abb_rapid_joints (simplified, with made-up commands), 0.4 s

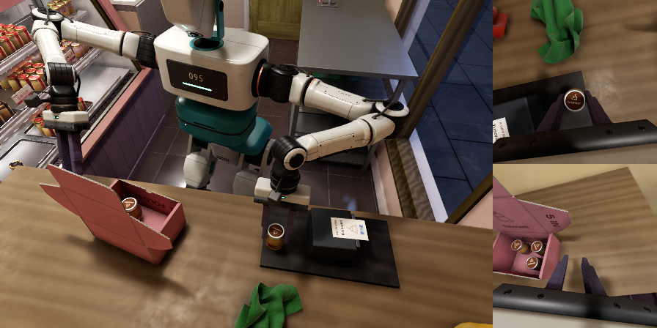R joints 128 61 -120 122 -93 58 65, 500 -213 146, 50 21 -84, 1 -97 -24, 32. L joints 103 81 -99 124 -97 84 54, 409 368 62, 23 5 -97, 19 -98 -1, 48. Torso joints 286. Base. Camera 811 452 767, -63 -27 -73, -40 91 1
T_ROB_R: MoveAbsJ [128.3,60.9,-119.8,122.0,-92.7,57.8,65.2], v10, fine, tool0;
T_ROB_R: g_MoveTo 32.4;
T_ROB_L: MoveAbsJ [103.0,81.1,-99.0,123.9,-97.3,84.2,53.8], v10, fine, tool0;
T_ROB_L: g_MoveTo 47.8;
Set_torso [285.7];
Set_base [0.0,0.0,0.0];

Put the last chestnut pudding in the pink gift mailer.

T_ROB_R: MoveAbsJ [128.3,61.0,-119.8,122.0,-92.7,57.7,65.1], v10, fine, tool0;
T_ROB_L: MoveAbsJ [112.2,76.6,-91.4,119.7,-86.7,97.0,53.2], v300, fine, tool0;
T_ROB_L: g_MoveTo 36.1;
Set_base [0.1,0.0,0.0];
